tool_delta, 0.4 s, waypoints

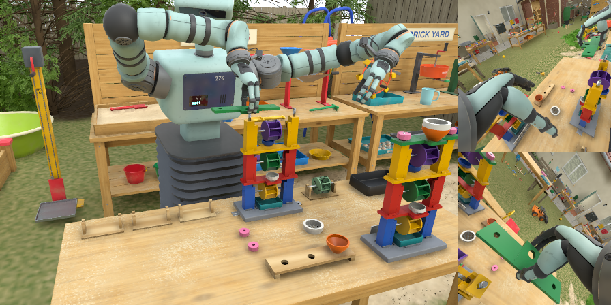R 54 228 911, 0 100 -1, 31 -1 -95, 51, tips 13 2 104, 18 65 106, 3 66 105. L 372 212 1000, -49 87 10, 21 0 98, 81, tips 13 10 103, 18 -89 104, 3 -90 105. Base. Camera 594, 0 37 93, 100 -1 0

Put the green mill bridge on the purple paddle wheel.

R580461489501501500486t501516500i500491499m500496499 L499500500 B500500500
